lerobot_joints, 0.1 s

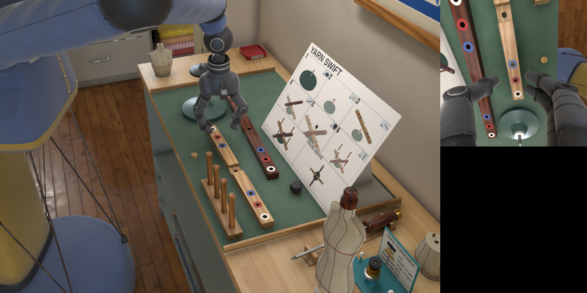R joints 116 24 -116 117 -67 14 -10, 650 -48 89, -1 0 -100, -98 -19 1, 50, tips 0 -40 177, 15 32 178, -15 32 178. Torso joints 585. Camera 759 -1192 862, -8 80 -60, 100 8 -2
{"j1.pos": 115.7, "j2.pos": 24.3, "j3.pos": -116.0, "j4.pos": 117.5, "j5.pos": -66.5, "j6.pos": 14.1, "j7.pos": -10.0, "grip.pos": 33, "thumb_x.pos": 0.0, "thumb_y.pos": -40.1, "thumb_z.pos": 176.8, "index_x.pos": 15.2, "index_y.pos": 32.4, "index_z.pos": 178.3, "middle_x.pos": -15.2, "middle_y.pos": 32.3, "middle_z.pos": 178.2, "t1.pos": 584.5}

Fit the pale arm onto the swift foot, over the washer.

{"j1.pos": 116.5, "j2.pos": 26.2, "j3.pos": -117.7, "j4.pos": 117.2, "j5.pos": -65.9, "j6.pos": 14.3, "j7.pos": -16.1, "grip.pos": 28, "thumb_x.pos": 0.0, "thumb_y.pos": -34.1, "thumb_z.pos": 175.8, "index_x.pos": 15.2, "index_y.pos": 28.4, "index_z.pos": 177.3, "middle_x.pos": -15.2, "middle_y.pos": 29.3, "middle_z.pos": 177.2, "t1.pos": 585.7}
